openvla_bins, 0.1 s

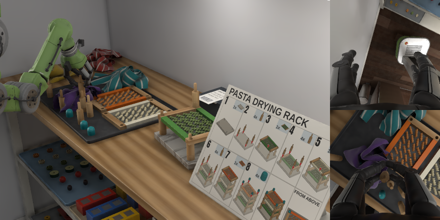R -312 -112 1989, 20 65 73, 93 10 -34, 0, tips 18 -4 146, 18 8 147, -18 17 146, -18 -20 147. L -908 -60 2052, 5 91 41, 81 20 -55, 126, tips 18 74 147, 18 -74 147, -18 -74 147, -18 74 147. Base. Camera 803, -5 -91 -41

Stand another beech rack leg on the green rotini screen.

136 120 117 128 131 129 1 128 128 128 128 128 128 128 128 128 128 128 128 128 128 128 128 128 128 255 128 128 128 128 128 128 128 128 128 128 128 128 128 128 128
